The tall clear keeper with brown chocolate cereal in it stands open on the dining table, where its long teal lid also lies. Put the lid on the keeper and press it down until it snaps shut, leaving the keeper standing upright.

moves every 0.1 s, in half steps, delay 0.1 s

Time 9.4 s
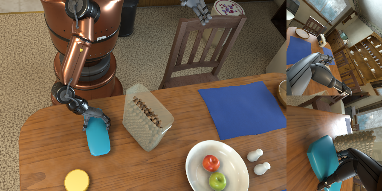C555 R488729366511590458596500527081t512491604i517589604m504586605r489582602e471640435 L560611410499497400408462502081t513510603i518411604m503411605r489410602e531559515

R477406469500496500500r500499500
R479404471500494500500e489446493
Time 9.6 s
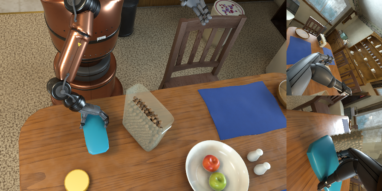C555 R485719363512590458596500528081t512491604i517589604m504587605r489582602e470634433 L560611410499497400407462502081t513510603i518411604m503411605r489410602e531559515

R482404471500492500500e486452493
R488404473500492500500e484450493
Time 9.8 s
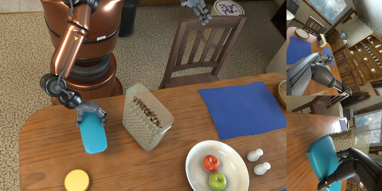C555 R483708360513590458595500531081t513491604i517589604m504587605r489581602e469629432 L560611410499497400408462502081t513510603i518411604m503411605r489410602e531559515

R499402477500492500500e487452497
R513404487500490500500t499511502
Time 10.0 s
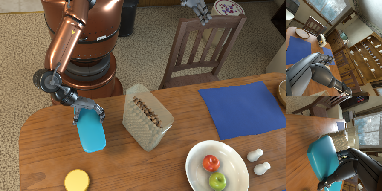C555 R482698357514590459594500533081t513491604i517589604m504587605r489581602e467624432 L560611410499497400407462502081t513510603i518411604m503411605r489410602e531559515

R533408499500490500500
R551416512500488500500
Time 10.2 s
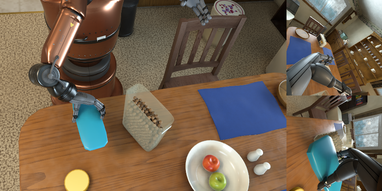C555 R484687356516590460593500537081t512491604i517589604m504587605r489581602e467619433 L560612410499497400407462502081t513510603i518411604m503411605r489410602e531559515

R564430525500486500500
R574442533500486500500
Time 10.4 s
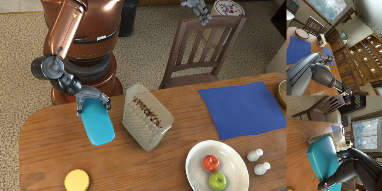C555 R491678357518590460591500541081t512491604i517589604m504587605r489581602e469615435 L560611410499497400407462502081t513510603i518411604m503411605r489410602e531559515

R580454541500484500500
R586464545499484498500e531486534
